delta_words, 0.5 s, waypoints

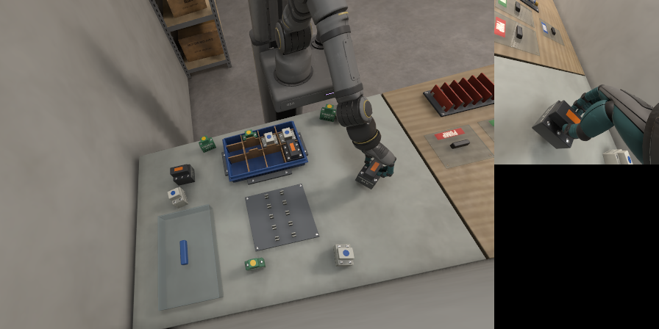R 262 665 311, 0 100 0, 75 0 -66, 23, tips 13 20 105, 18 55 105, 4 56 106. Base. Camera 773, -15 87 46, 99 17 0

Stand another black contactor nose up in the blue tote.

R left 89 up 53 away 32 ccw 16 close 15t502520494i499488496m500494498
